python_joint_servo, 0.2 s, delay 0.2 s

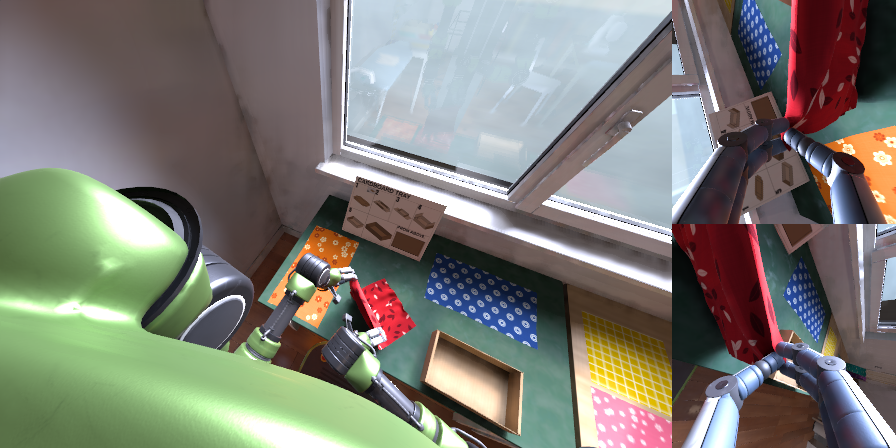R joints -76 -17 120 -12 -106 116, 251 -40 236, 60 -51 -62, 42 -46 78, 0, tips 0 -9 145, 12 0 146, -12 1 146. L joints -6 -27 127 4 -89 -37, 386 116 234, 59 -51 -63, -43 46 -78, 0, tips 0 9 143, 12 -3 146, -12 -1 145. Torso joints 775. Base. Camera 94 32 1010, 50 25 -83, 45 -89 0
right.servo_j([-1.320, -0.291, 2.094, -0.214, -1.844, 2.023])
right.gripper.move(0.000)
right.move_thumb(0.000, -0.009, 0.145)
right.move_index(0.012, 0.000, 0.146)
right.move_middle(-0.012, 0.001, 0.146)
left.servo_j([-0.111, -0.476, 2.222, 0.077, -1.557, -0.645])
left.gripper.move(0.000)
left.move_thumb(0.000, 0.009, 0.143)
left.move_index(0.012, -0.003, 0.146)
left.move_middle(-0.012, -0.001, 0.145)
torso.move(0.775)
base.move(0.000, 0.000, 0.000)

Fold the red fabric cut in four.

right.servo_j([-1.367, -0.278, 2.020, -0.089, -1.742, 2.111])
right.move_thumb(0.000, 0.020, 0.126)
right.move_index(0.012, -0.023, 0.133)
right.move_middle(-0.012, -0.021, 0.133)
left.servo_j([-0.064, -0.515, 2.178, 0.009, -1.573, -0.696])
left.move_thumb(0.000, -0.017, 0.128)
left.move_index(0.012, 0.020, 0.133)
left.move_middle(-0.012, 0.019, 0.133)
